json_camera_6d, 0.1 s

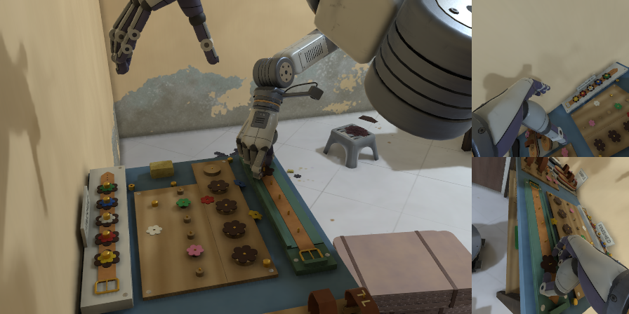R 61 35 1061, 1 88 48, -37 45 -81, 25, tips 17 19 107, 17 73 108, 7 45 63, -10 42 56, -22 42 51. L -90 -132 640, 1 88 48, 99 -8 12, 96, tips 15 12 123, 21 -106 124, 4 -106 125, -13 -107 122, -28 -104 102. Base. Camera 546, -1 -88 -48
{"right": {"position": [0.061, 0.035, 1.061], "rotation": [0.928, 0.171, -0.332, -0.373, 0.452, -0.811], "gripper": 0.025, "thumb": [0.017, 0.019, 0.107], "index": [0.017, 0.073, 0.108], "middle": [0.007, 0.045, 0.063], "ring": [-0.010, 0.042, 0.056], "little": [-0.022, 0.042, 0.051]}, "left": {"position": [-0.090, -0.132, 0.640], "rotation": [-0.141, -0.475, 0.869, 0.990, -0.080, 0.117], "gripper": 0.096, "thumb": [0.015, 0.012, 0.123], "index": [0.021, -0.106, 0.124], "middle": [0.004, -0.106, 0.125], "ring": [-0.013, -0.107, 0.122], "little": [-0.028, -0.104, 0.102]}, "base": [0.000, 0.000, 0.000]}

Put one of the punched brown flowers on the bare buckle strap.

{"right": {"position": [0.061, 0.035, 1.061], "rotation": [0.928, 0.171, -0.332, -0.373, 0.452, -0.810], "gripper": 0.022, "thumb": [0.017, 0.020, 0.106], "index": [0.017, 0.073, 0.108], "middle": [0.007, 0.045, 0.063], "ring": [-0.011, 0.042, 0.056], "little": [-0.021, 0.042, 0.051]}, "left": {"position": [-0.090, -0.132, 0.640], "rotation": [-0.141, -0.475, 0.869, 0.990, -0.081, 0.117], "gripper": 0.096, "thumb": [0.015, 0.012, 0.123], "index": [0.021, -0.106, 0.124], "middle": [0.004, -0.106, 0.125], "ring": [-0.013, -0.107, 0.122], "little": [-0.028, -0.104, 0.102]}, "base": [0.000, 0.000, 0.000]}
